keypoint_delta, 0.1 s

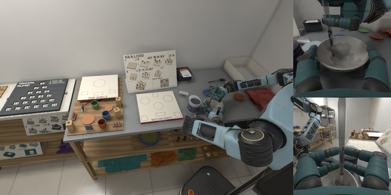R 457 779 785, -89 -1 -45, -45 0 89, 4, tips 19 -11 108, 19 10 107, -19 9 107, -19 -11 108. L 496 867 750, 22 21 95, 97 0 -23, 112, tips 18 66 131, 19 -66 131, -19 -67 131, -19 67 131. Base. Camera 918, 1 72 70, 100 -2 0

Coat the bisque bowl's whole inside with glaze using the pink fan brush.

R490498479498500503502500495t500506496i500491494m500493495r500510493 L500501500500502499500502500t499499499i500501501m500501500r500499500
